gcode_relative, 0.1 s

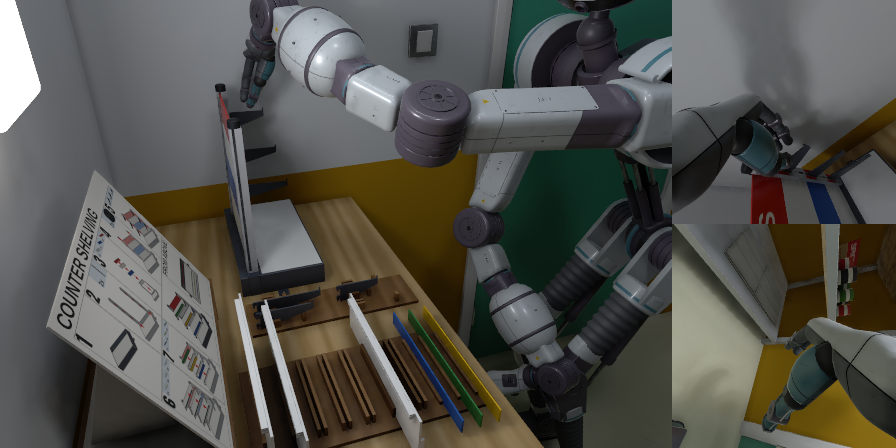R 234 -2 364, -10 -67 -73, 98 -18 3, 119, tips 21 -14 152, 30 130 154, 6 130 154. L 854 -261 1206, 34 -4 -94, -13 99 -9, 12, tips 21 -42 153, 34 -75 154, 9 -74 154. Base. Camera 838 1021 1534, -13 -87 -48, -99 16 -3

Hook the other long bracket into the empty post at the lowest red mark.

T2 G91 G1 X-0.3 Y2.1 Z-0.1 A0.0 B0.0 C0.0 S11.1
T2 M100 (index) -1.0 1.1 0.0
T2 M100 (middle) 0.7 1.5 0.1
